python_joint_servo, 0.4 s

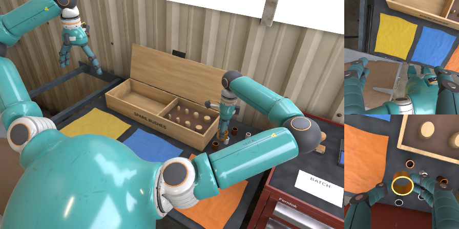R joints 134 87 -95 110 109 -87 44, 480 -279 127, -1 0 -100, 100 9 -1, 33, tips 0 -25 146, 12 23 146, -12 26 147. L joints 167 86 -90 105 -46 115 -28, 364 246 361, 0 0 -100, 0 -100 0, 126, tips 0 75 145, 12 -74 147, -12 -74 147. Torso joints 357. Base. Camera -280 -339 789, 74 27 -62, 36 -93 2
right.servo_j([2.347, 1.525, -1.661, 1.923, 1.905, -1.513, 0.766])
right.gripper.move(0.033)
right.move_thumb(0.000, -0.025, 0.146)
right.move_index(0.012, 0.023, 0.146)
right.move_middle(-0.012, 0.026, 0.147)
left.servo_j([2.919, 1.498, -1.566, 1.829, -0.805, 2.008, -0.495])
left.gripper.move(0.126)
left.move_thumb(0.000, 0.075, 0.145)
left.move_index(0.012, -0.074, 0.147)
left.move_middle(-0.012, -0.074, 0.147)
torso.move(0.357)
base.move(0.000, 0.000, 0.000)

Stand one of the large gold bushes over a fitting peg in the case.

right.servo_j([2.371, 1.344, -1.651, 1.804, 1.933, -1.511, 0.601])
right.gripper.move(0.018)
right.move_thumb(0.000, -0.012, 0.142)
right.move_index(0.012, 0.014, 0.144)
right.move_middle(-0.012, 0.015, 0.144)
left.servo_j([2.923, 1.497, -1.564, 1.825, -0.804, 2.012, -0.495])
torso.move(0.356)
